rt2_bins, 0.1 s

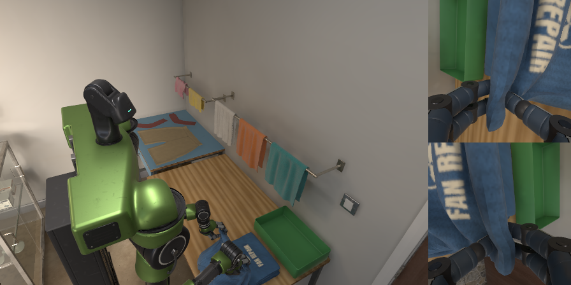R 481 -107 206, 69 13 -71, 71 0 70, 4, tips 0 -9 142, 12 12 146, -12 12 145. L 480 97 206, 70 -12 -71, -71 0 -70, 5, tips 0 10 143, 12 -13 146, -12 -12 146. Base. Camera -4 -645 1349, 41 73 -54, 88 -48 3

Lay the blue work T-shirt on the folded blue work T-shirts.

0 132 128 126 128 128 128 255 128 128 128 128 128 128 128 128 128 131 128 125 128 128 128 255 128 128 128 128 128 128 128 128 128 128 128 128
